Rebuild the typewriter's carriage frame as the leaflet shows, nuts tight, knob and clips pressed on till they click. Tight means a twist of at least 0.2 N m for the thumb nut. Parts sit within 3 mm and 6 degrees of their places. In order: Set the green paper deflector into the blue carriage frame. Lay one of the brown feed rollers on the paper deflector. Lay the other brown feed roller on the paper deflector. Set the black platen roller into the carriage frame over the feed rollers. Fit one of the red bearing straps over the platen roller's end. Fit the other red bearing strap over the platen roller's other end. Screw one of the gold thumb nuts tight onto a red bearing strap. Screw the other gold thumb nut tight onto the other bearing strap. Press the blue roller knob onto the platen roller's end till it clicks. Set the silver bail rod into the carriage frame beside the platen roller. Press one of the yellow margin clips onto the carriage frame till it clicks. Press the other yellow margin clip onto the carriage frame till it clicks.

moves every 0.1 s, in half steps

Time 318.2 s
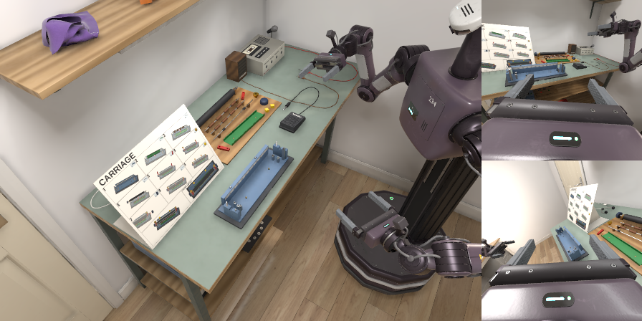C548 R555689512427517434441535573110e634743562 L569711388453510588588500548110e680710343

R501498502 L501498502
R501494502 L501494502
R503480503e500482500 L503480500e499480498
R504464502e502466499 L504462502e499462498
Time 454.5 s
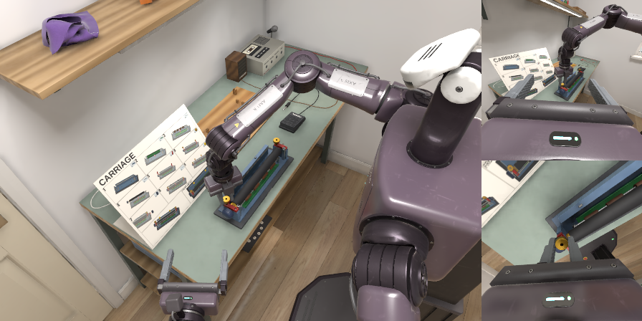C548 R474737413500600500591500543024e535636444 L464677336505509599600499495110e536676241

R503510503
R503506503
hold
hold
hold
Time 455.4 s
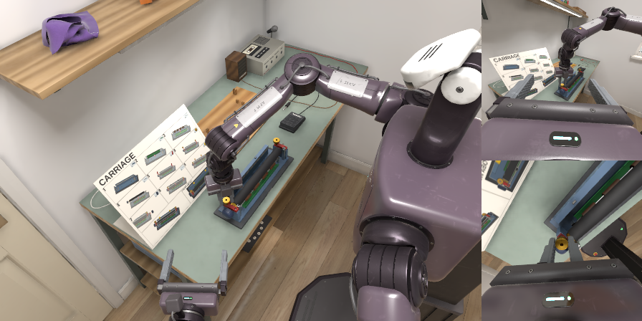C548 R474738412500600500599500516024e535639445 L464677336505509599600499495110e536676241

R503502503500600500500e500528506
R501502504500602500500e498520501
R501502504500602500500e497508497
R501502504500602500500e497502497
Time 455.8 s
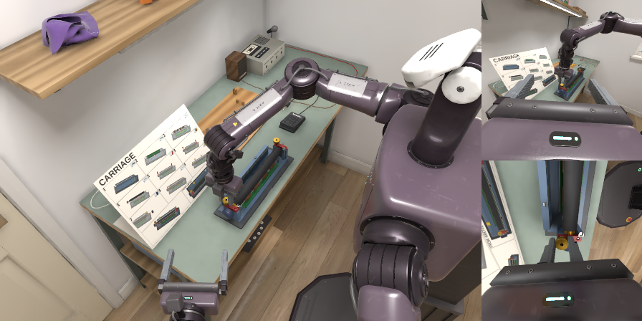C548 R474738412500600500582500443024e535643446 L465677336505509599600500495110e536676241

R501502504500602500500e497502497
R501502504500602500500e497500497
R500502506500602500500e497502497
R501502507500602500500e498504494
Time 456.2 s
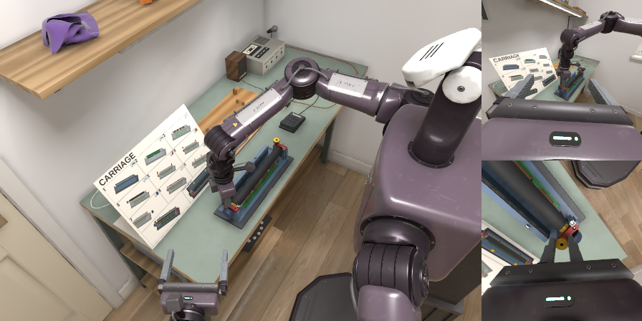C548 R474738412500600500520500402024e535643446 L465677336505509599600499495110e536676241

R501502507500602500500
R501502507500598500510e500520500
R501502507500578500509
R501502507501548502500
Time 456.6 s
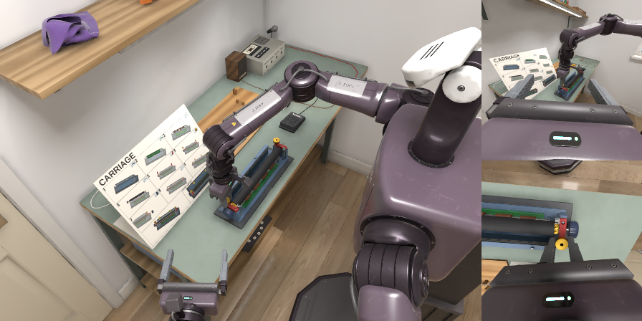C548 R474738412500600500453500412024e535645447 L464677336505509599600500495110e536675241

R501502507501510502500
R501502504500472500500
R503498500500434500500
R504496499500406500500e495474491
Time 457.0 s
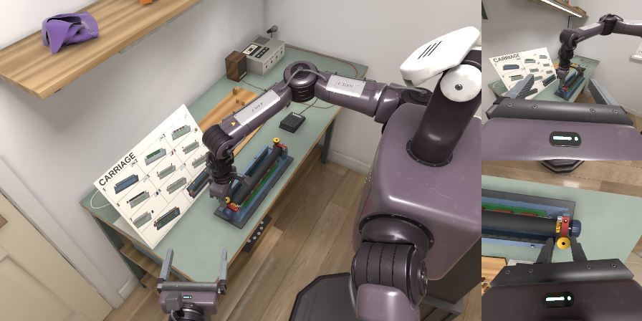C548 R474739413500600501470501405033e535645447 L464677337505510599600499495110e536675241

R504498499500396500500
R503498500500394500500
R503500500500394500500e495472485
R503500500500394500500
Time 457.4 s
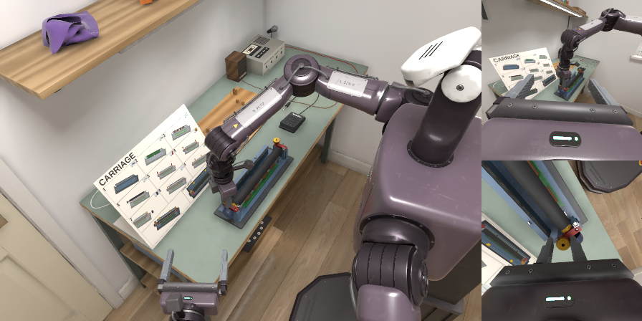C548 R474739413500600501548501412033e534638445 L464677336505509599600499495110e536676241

R503498500500394500500
R503496500500394500500e497474484
R503498500500394500500
R503498500500394500500e497486487
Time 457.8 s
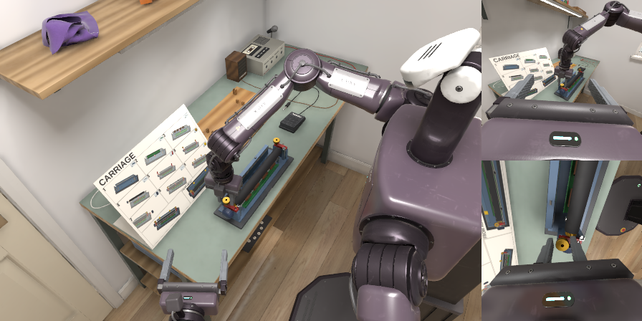C548 R474739413500600501597500476033e534632442 L464677336505510599600499495110e536676241

R504498502500394500500e498498494
R503498503498394501500e499504498
R503500503498394501500e497504497
R503498500500394500500e496500493
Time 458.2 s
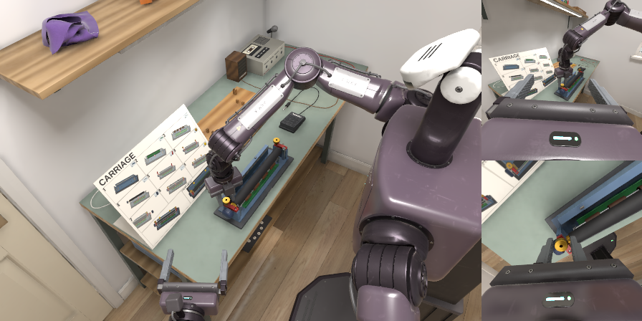C548 R474739413500600500584500554033e534632442 L464677337505510599600499495110e536676241

R503498500500394500500e496506495
R503498500501394502500e497506497
R504500502501394502500e496500493
R503498500500394500500e496500493
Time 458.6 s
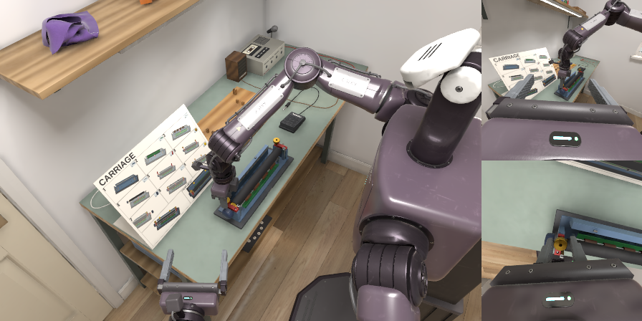C548 R474739413500600500519500598033e534631441 L464677336505510599600499495110e536676241

R503498500500394500500e496506495
R504500502500394500500e497506497
R503500503500394500500e498502494
R503498500500394500500e496500493
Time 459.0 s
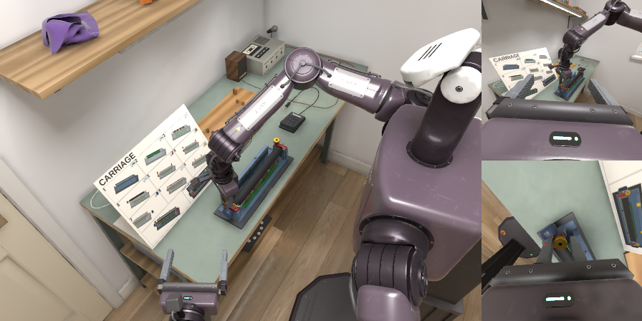C548 R474739413500600500441500581033e534631441 L464677336505510599600499495110e536676241

R503498500500394500500e496506495
R503498500500398500467
R504500502500422500500e498500494
R503498500500450500500e498512501
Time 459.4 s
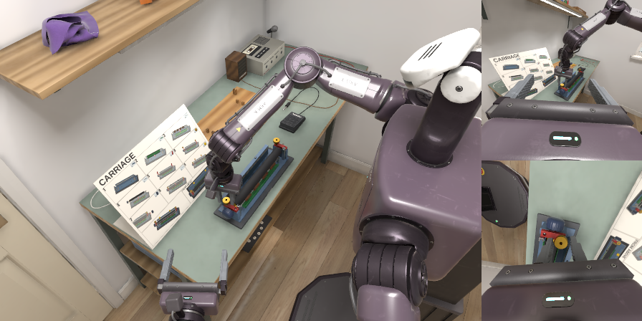C548 R474739413500600501404500527033e534631440 L464677337505510599600499495110e536676241

R503500500500476500500
R501498502500492500500
hold
hold
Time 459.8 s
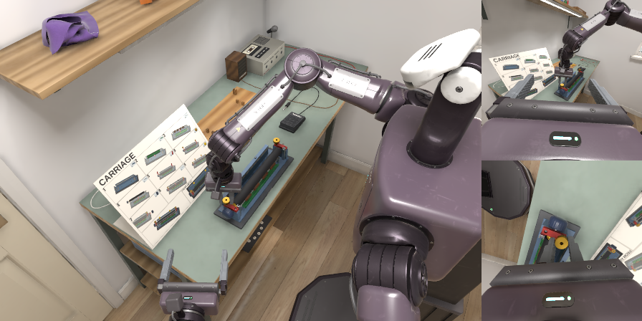C548 R474739413500600501401500510024e534632441 L464677336505509599600499495110e536676241

hold
hold
R503498500500518500500
R503498500500540500500
R501498502498568501500
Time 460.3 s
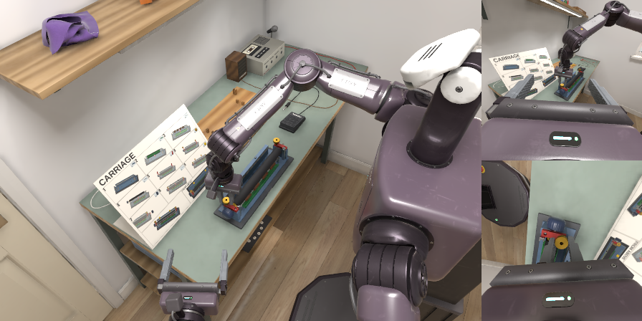C548 R474739413500600501405500531024e534633442 L464677337505510599600499495110e536676241

R501498502498594501500
R501498502500606500500
R500498503500608500500
R500498503498608501500
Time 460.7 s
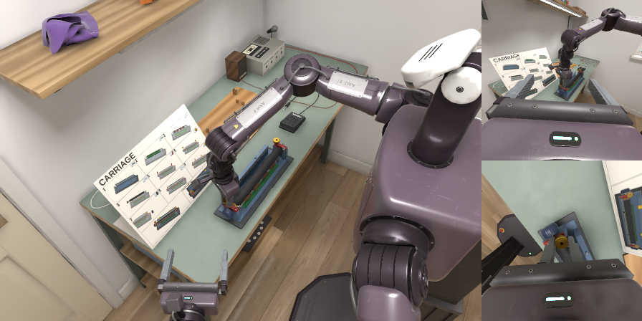C548 R475739412501600500455500589024e534639445 L465677336505509599600499495110e536676241

R498498504498608501500
R498498504500608500500e498514501
R497498505501606502500e497504497
R497498505501608502500e498502501
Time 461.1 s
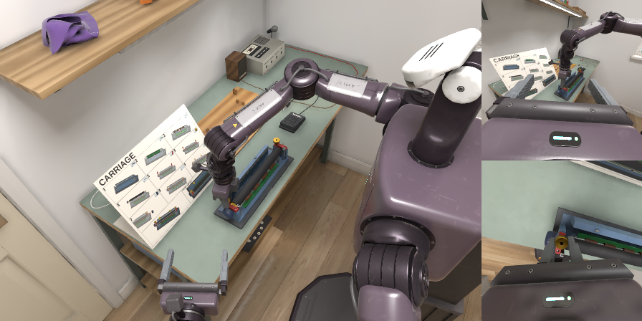C548 R475739412501600500534500594024e535643446 L465677336505509599600500495110e536676241

R497498508501608502500e499500498
R497498508501608502500e499502498
R498498510501608502500e499498498
R499498511501608502500e499498496
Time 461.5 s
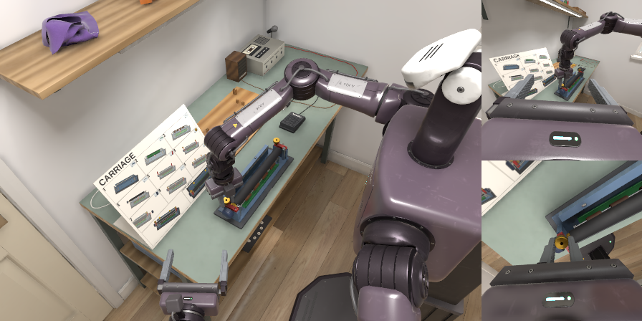C548 R474739412500600499592500539024e535643446 L464677336505509599600499495110e536676241

R499498511501608502500e499498498
R499498511501608502500e499500498
R502498511503608500500e497504497
R502498511502608499500e496504493
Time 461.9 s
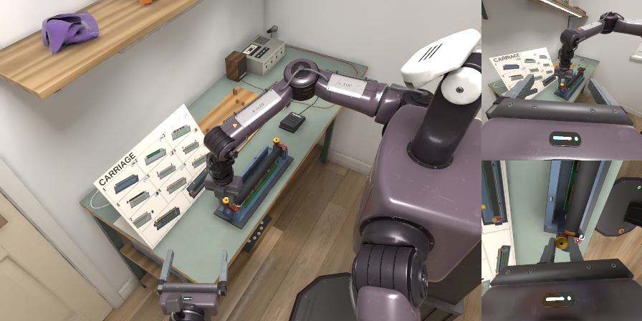C548 R474739412500600500592500460024e535643447 L464677336505509599600499495110e536676241

R505498512502608499500e497500497
R505498512502608499500e496496493
R506498510502608499500e496498493
R506498510502608499500e496500493
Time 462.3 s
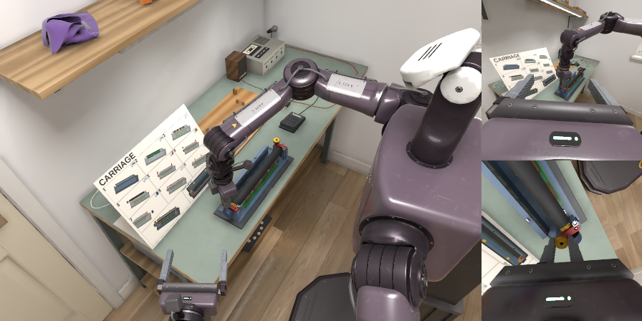C548 R473739412499600500534500406024e535643447 L464677336505509599600499495110e536676241

R508498509502608499500e496500493
R508498509502608499500e497512497
R508498506502602499510e497520497
R508498506500580500508e500516500
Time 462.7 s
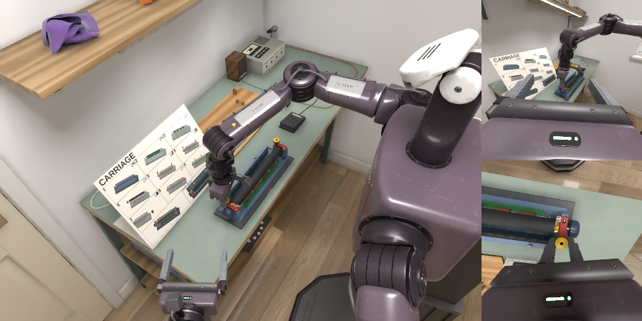C548 R473739412499600501458500409025e535645447 L464677337505510599600499495110e536676241

R507498505499550498500
R506498500499508498500
R504500499500470500500
R503500500502434499500
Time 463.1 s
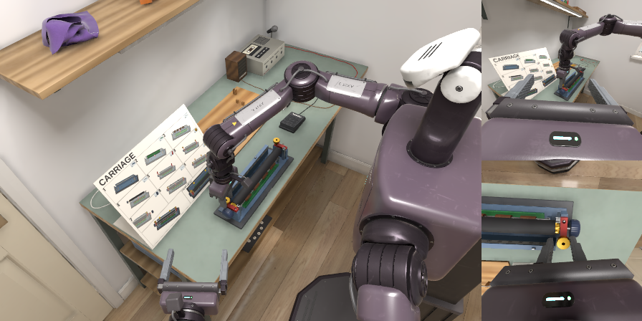C548 R474739413500600500461500408032e535646447 L464677337505509599600499495110e536676241

R503498500500406500500
R503498500500394500500e494474487
R503498503501394502500
R503498500500394500500
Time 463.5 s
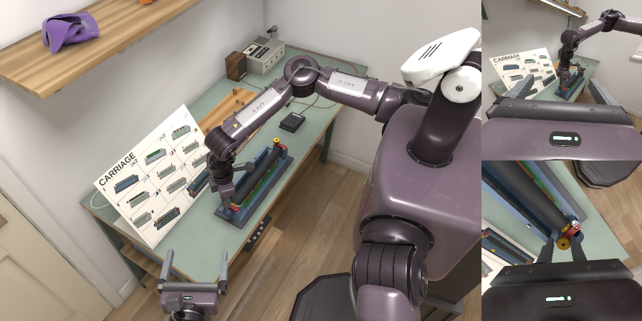C548 R474739413500600501539501408032e535640446 L464677336505510599600499495110e536676241

R504500499500394500500e495474485
R503498500500394500500
R503498503500394500500e496468480
R503498500500394500500
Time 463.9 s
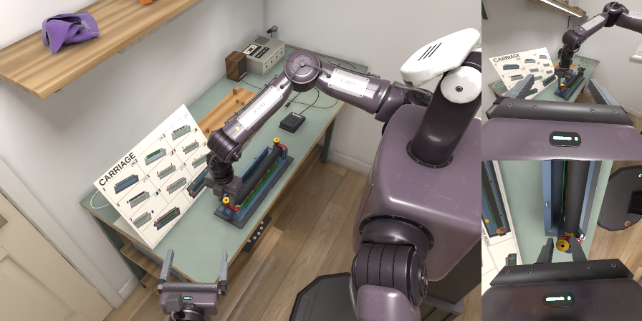C548 R474739413500600500594500466032e534634442 L464677336505510599600499495110e536676241

R503498500500394500500e497486487
R504498502500394500500e499502498
R503500503500394500500
R503498500500396500500e498500494
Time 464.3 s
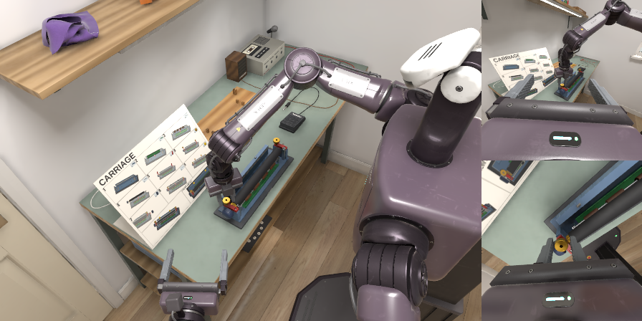C548 R474739413500600500589500545032e534631441 L464677337505510599600499495110e536676241

R503498500498394501500e498508501
R503500500498394501500e497504497
R503498503501394502500e498500494
R503498500501394502500e497506497
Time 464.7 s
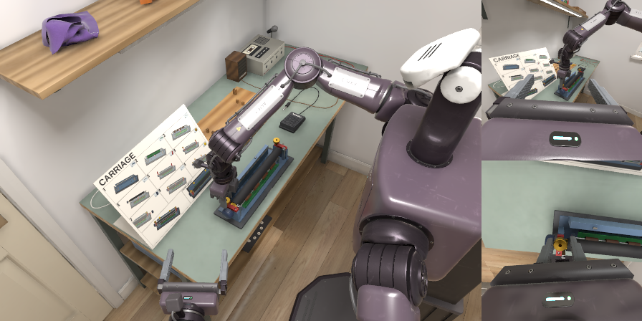C548 R474739413500600500538500592032e534631441 L464677337505510599600499495110e536676241

R503498500500394500500e497506497
R504498502500394500500e496506495
R503498500500394500500e496506495
R503500500500394500500e496502493
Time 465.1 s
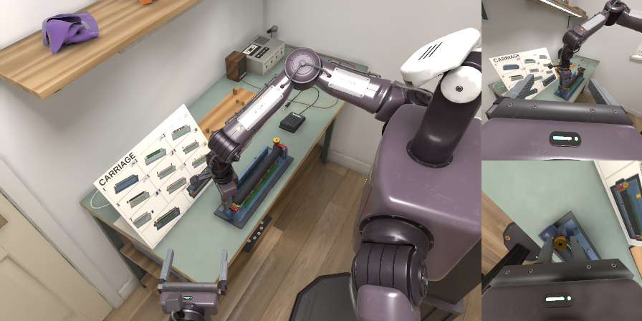C548 R474739413500600500450500587032e534632441 L464677337505510599600499495110e536676241

R503498500500394500500e496502493
R504498502500394500500e497504497
R503498503500398500467e496500493
R503500503500422500500
